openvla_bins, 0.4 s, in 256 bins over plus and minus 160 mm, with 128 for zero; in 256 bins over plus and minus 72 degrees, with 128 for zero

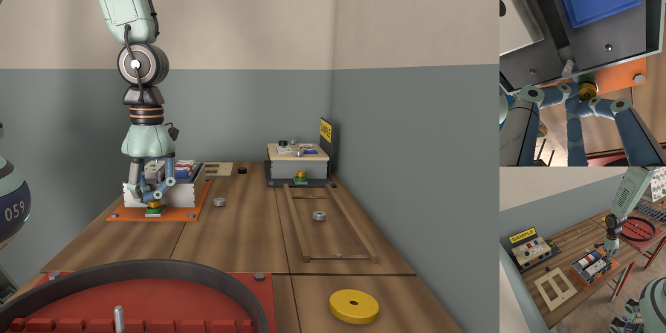R -188 65 723, -1 97 25, 67 19 -72, 12, tips 0 -13 144, -14 7 130, -9 -11 138. Base. Camera 271, 0 -97 -24

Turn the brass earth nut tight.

129 128 128 128 115 124 27 128 102 142 153 145 144 98 142 147 128 128 128
